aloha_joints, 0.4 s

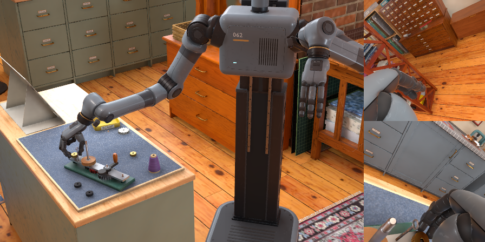R joints -5 26 28 86 5 -63 37, 413 -669 71, 1 1 -100, 49 -87 -1, 25, tips 17 26 123, 25 67 124, 6 67 124, -13 42 57. L joints 44 64 -19 128 59 -98 53, 564 218 442, 0 1 -100, -100 1 0, 96, tips 17 13 122, 29 -106 123, 6 -107 125, -18 -107 121. Torso joints 720. Base. Camera 1977 253 1094, -85 -26 -45, -27 96 -3
[0.768, 1.125, -0.327, 2.229, 1.033, -1.714, 0.923, 1.00, 0.017, 0.013, 0.122, 0.029, -0.106, 0.123, 0.006, -0.107, 0.125, -0.018, -0.107, 0.121, -0.094, 0.455, 0.496, 1.509, 0.095, -1.096, 0.644, 0.26, 0.017, 0.026, 0.123, 0.025, 0.067, 0.124, 0.006, 0.067, 0.124, -0.013, 0.042, 0.057, 0.720, 0.000, 0.000, 0.000]

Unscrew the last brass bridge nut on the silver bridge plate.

[0.766, 1.126, -0.323, 2.234, 1.035, -1.716, 0.925, 1.00, 0.017, 0.013, 0.122, 0.029, -0.106, 0.123, 0.006, -0.107, 0.125, -0.018, -0.107, 0.121, 0.080, 0.373, 0.517, 1.377, -0.281, -1.311, 1.120, 0.18, 0.018, 0.034, 0.122, 0.025, 0.065, 0.124, 0.006, 0.065, 0.124, -0.013, 0.040, 0.065, 0.720, 0.000, 0.000, 0.000]
